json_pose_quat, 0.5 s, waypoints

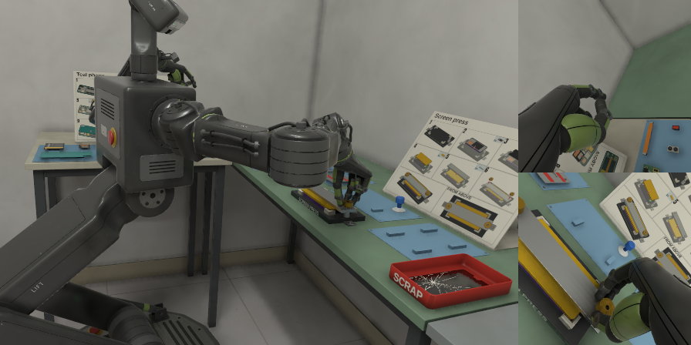R 428 -333 54, 3 -2 -100, 100 8 2, 16, tips 17 33 123, 23 60 124, 7 67 125, -10 41 57, -22 41 52. L 326 469 231, 31 15 -94, -85 -40 -34, 0, tips 33 -78 94, 29 -110 121, 5 -40 64, -10 -37 59, -22 -38 55. Base. Camera -331 -1019 403, 55 78 -28, 83 -56 8
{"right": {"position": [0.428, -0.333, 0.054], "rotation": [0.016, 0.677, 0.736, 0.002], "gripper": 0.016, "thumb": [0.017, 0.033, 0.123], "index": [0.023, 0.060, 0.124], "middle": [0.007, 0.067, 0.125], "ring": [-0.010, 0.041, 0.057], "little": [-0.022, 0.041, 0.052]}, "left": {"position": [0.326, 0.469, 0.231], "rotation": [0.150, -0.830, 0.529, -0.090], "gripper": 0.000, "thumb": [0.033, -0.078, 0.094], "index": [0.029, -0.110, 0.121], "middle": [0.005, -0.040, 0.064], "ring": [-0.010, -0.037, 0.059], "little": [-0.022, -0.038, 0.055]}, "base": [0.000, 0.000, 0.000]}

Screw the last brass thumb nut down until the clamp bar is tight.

{"right": {"position": [0.431, -0.336, 0.055], "rotation": [0.015, 0.955, 0.297, 0.012], "gripper": 0.001, "thumb": [0.014, 0.050, 0.117], "index": [0.023, 0.055, 0.122], "middle": [0.005, 0.052, 0.119], "ring": [-0.010, 0.043, 0.056], "little": [-0.021, 0.041, 0.051]}, "left": {"position": [0.328, 0.468, 0.230], "thumb": [0.033, -0.078, 0.095], "ring": [-0.010, -0.037, 0.058]}}
